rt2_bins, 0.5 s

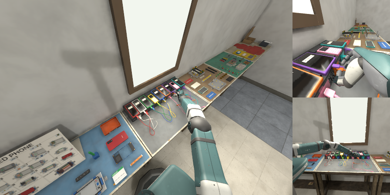R 660 595 57, 2 70 -71, 100 0 2, 13, tips 17 28 106, 17 67 108, 6 44 76. Base. Head 52 50. Camera -13 234 825, 40 51 -77, 79 -62 0

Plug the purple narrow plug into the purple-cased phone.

0 128 126 128 129 127 128 241 129 132 128 129 124 128 128 128 127 128 128 128 128 128
